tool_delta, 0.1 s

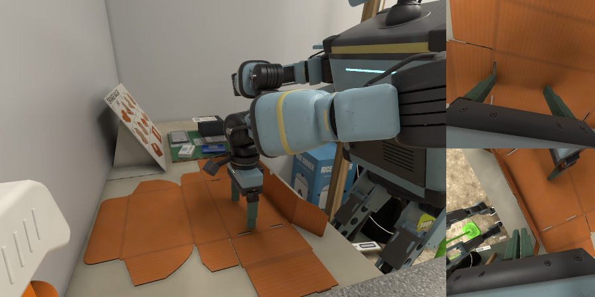R 131 262 640, 3 99 -16, -100 2 -5, 5. L 45 352 472, 0 100 -1, -27 1 96, 99. Base. Camera 377, 0 38 93, 100 1 0

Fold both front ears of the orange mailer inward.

R483506482495496549534 L498499456500500498484 B500500500
